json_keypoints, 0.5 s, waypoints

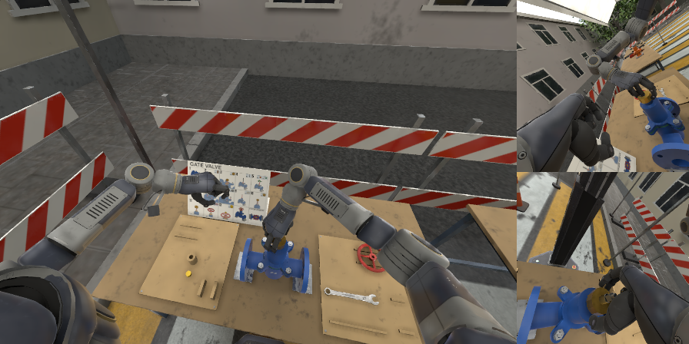R 428 -2 1019, 0 0 -100, -86 50 0, 56, tips 15 11 124, 24 82 125, 6 82 126, -10 40 66, -22 39 59. L 479 202 1122, 17 -42 -89, -33 83 -45, 13, tips 18 -27 107, 17 -67 107, 6 -43 74, -10 -40 66, -22 -39 59. Base. Camera 115 16 1640, 70 12 -70, 17 -99 0
{"right": {"points": [427.9, -1.9, 1138.9, 460.9, -20.9, 1018.9, 395.1, 17.5, 1018.9], "thumb": [15.3, 11.2, 124.3], "index": [24.1, 82.3, 125.5], "middle": [6.2, 82.4, 125.7], "ring": [-9.7, 40.0, 65.8], "little": [-21.6, 39.5, 59.5]}, "left": {"points": [459.1, 253.1, 1228.6, 473.5, 216.1, 1114.2, 484.4, 188.5, 1129.3], "thumb": [17.6, -26.8, 106.6], "index": [17.3, -66.9, 107.4], "middle": [6.3, -43.3, 74.2], "ring": [-9.9, -40.1, 66.0], "little": [-21.5, -39.2, 59.4]}, "base": [0.0, 0.0, 0.000]}

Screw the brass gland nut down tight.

{"right": {"points": [428.4, -1.5, 1138.7, 449.4, -15.0, 1018.7, 407.3, 12.0, 1018.7], "thumb": [15.4, 16.9, 124.3], "index": [24.2, 71.8, 125.5], "middle": [6.2, 74.3, 125.3], "ring": [-9.8, 39.9, 65.8], "little": [-21.5, 39.6, 59.3]}, "left": {"points": [458.7, 252.5, 1229.0, 473.1, 215.7, 1114.4, 484.1, 188.0, 1129.6], "thumb": [17.6, -26.6, 106.7], "index": [17.1, -66.7, 107.3], "middle": [6.2, -43.3, 74.3], "ring": [-9.9, -40.2, 65.5], "little": [-21.5, -38.7, 59.0]}, "base": [0.1, 0.1, 0.000]}
